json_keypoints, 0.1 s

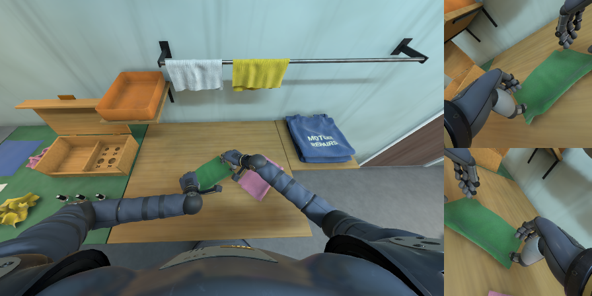R 497 -48 869, 10 17 -98, 74 64 19, 36, tips 15 22 124, 21 72 125, 4 73 125, -13 73 122, -28 75 110. L 406 112 868, 19 2 -98, -93 -31 -19, 36, tips 15 -21 124, 21 -72 126, 4 -72 125, -13 -73 122, -28 -75 109. Base. Head -3 54. Camera 123 -4 1554, 58 -3 -81, -5 -100 0
{"right": {"points": [484.4, -68.6, 986.2, 476.1, -66.0, 863.3, 517.6, -30.3, 873.9], "thumb": [15.1, 21.5, 124.2], "index": [20.9, 71.9, 125.0], "middle": [4.0, 72.7, 124.9], "ring": [-12.6, 72.8, 121.5], "little": [-27.6, 74.6, 109.5]}, "left": {"points": [383.1, 109.7, 985.3, 380.1, 102.9, 862.3, 432.1, 120.1, 872.7], "thumb": [14.7, -21.5, 124.2], "index": [21.1, -72.1, 125.6], "middle": [4.0, -72.3, 125.4], "ring": [-12.8, -73.0, 121.9], "little": [-27.6, -74.9, 109.0]}, "base": [0.0, 0.0, 0.000], "head": [-0.049, 0.951]}

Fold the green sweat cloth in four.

{"right": {"points": [504.9, -54.1, 988.2, 491.1, -58.6, 865.9, 531.4, -21.3, 872.5], "thumb": [14.5, 21.2, 123.9], "index": [20.9, 71.9, 124.9], "ring": [-12.5, 72.5, 121.5], "little": [-27.5, 74.8, 109.5]}, "left": {"points": [410.9, 122.1, 987.4, 398.5, 114.3, 865.0, 452.7, 126.7, 871.5], "thumb": [14.9, -22.0, 123.8], "index": [20.9, -71.9, 125.1], "middle": [4.1, -72.5, 125.5], "ring": [-12.6, -72.3, 121.9], "little": [-27.5, -75.1, 109.0]}, "base": [-0.1, 0.0, 0.000], "head": [-0.048, 0.951]}
